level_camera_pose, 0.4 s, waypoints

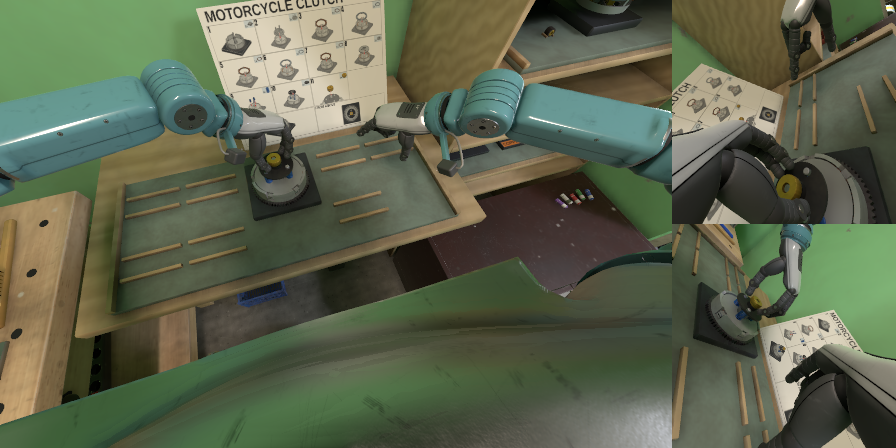R 99 405 403, -10 95 30, -87 -23 44, 64, tips 15 -7 124, 15 100 125, 7 44 74. L -129 415 371, 0 100 0, -62 0 -79, 36, tips 16 -22 124, 24 -73 125, 6 -73 125. Base. Camera 530, 0 89 46, 100 0 0
R525601351490595530413477544064t500500500i500500500m500500500 L468604343500600500438500421036t500500500i500500500m500500500 B500500500

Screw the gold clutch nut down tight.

Rm500500499 L467600342500600500438500421036i500501500m500501500
